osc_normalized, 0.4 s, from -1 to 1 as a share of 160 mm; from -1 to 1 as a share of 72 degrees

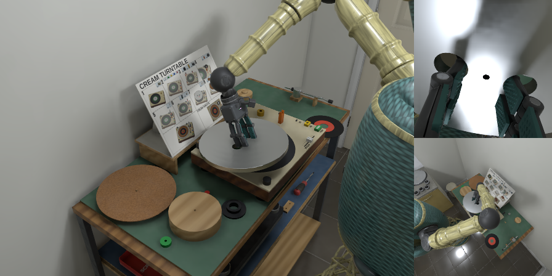R 578 -43 195, -43 -2 -90, 3 -100 1, 47. Base. Camera -1 925 1042, 49 -63 -60, -79 -61 -1

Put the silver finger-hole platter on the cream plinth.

[0.001, -0.403, 0.031, 0.000, 0.000, 0.000, 0.32, 0.000, 0.000, 0.000]
